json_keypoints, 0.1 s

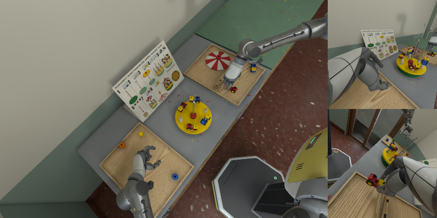R 517 -269 100, -1 4 -100, 1 100 4, 9, tips 16 32 134, 17 65 135, 7 49 68, -11 46 60. L 568 313 173, -15 -64 -75, -89 41 -18, 31, tips 13 -18 134, 17 -84 135, 7 -47 80, -11 -44 71. Base. Camera 340 355 1013, 38 -26 -89, -75 -65 -13
{"right": {"points": [517.5, -273.7, 220.4, 516.6, -283.8, 100.0, 516.7, -255.1, 101.0], "thumb": [15.5, 32.0, 133.9], "index": [17.1, 64.9, 135.3], "middle": [7.0, 48.9, 67.9], "ring": [-10.7, 46.2, 60.3]}, "left": {"points": [585.7, 389.4, 263.7, 545.0, 323.3, 168.7, 590.8, 302.0, 177.6], "thumb": [13.2, -17.8, 134.1], "index": [16.7, -83.8, 135.2], "middle": [7.0, -47.0, 79.8], "ring": [-10.7, -43.5, 71.4]}, "base": [0.0, 0.0, 0.000]}

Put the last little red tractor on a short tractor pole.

{"right": {"points": [525.9, -222.8, 234.9, 524.9, -227.9, 114.6, 527.6, -208.1, 115.4], "thumb": [16.5, 45.8, 130.7], "index": [19.1, 51.7, 131.0], "middle": [6.9, 48.5, 67.9], "ring": [-10.6, 45.8, 60.3]}, "left": {"points": [585.5, 389.6, 263.7, 544.8, 323.5, 168.7, 590.8, 302.2, 177.8], "thumb": [13.5, -17.9, 134.1], "index": [16.7, -83.9, 135.9], "middle": [7.0, -47.0, 79.9], "ring": [-10.7, -43.5, 71.5]}}
